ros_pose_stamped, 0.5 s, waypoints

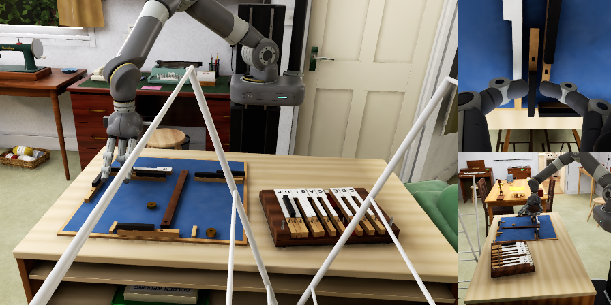R 546 -403 48, 5 0 -100, 100 1 5, 14, tips 0 -20 158, 30 125 157, 0 17 160, -30 125 156. Base. Camera 1553 -66 570, -91 -3 -42, -4 100 3
pose: {position: {x: 0.5462, y: -0.4028, z: 0.0479}, orientation: {x: 0.703, y: 0.710, z: 0.019, w: 0.019}}
gripper: {position: 0.0137}
thumb: {thumb_x: 0.0000, thumb_y: -0.0200, thumb_z: 0.1581}
index: {index_x: 0.0303, index_y: 0.1251, index_z: 0.1565}
middle: {middle_x: 0.0000, middle_y: 0.0170, middle_z: 0.1605}
ring: {ring_x: -0.0303, ring_y: 0.1251, ring_z: 0.1562}
base: {forward: 0.0000, left: 0.0000, turn_left: 0.000}

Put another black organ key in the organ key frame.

pose: {position: {x: 0.5462, y: -0.4028, z: 0.0379}, orientation: {x: 0.703, y: 0.711, z: 0.020, w: 0.020}}
gripper: {position: 0.0135}
thumb: {thumb_x: 0.0000, thumb_y: -0.0204, thumb_z: 0.1581}
index: {index_x: 0.0303, index_y: 0.1250, index_z: 0.1566}
middle: {middle_x: 0.0000, middle_y: 0.0178, middle_z: 0.1603}
ring: {ring_x: -0.0303, ring_y: 0.1250, ring_z: 0.1563}
base: {forward: 0.0002, left: 0.0000, turn_left: -0.001}
